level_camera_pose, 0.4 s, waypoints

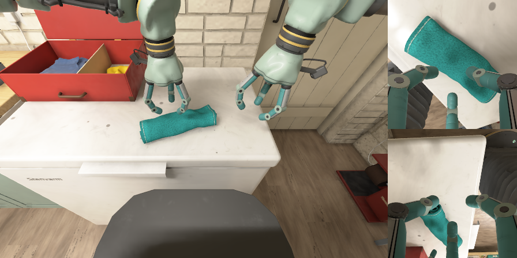R 157 280 327, -18 98 0, -52 -9 -85, 47, tips 0 -31 147, 27 16 147, -28 16 147. L -67 306 361, 1 100 0, 3 0 100, 49, tips 0 32 146, 28 -16 146, -28 -16 146. Base. Head 0 48. Camera 401, 0 75 67, 100 0 0
R539570332482598500448491415047t500500500i500500500m500500500 L483577340501600500503500600049t500500500i500500500m500500500 B500500500 E500500

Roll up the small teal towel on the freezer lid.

R531572338487599500445493417045t500501500i499500499m501500500 L479577339502600500470500596047t500500501i499501501m501500500
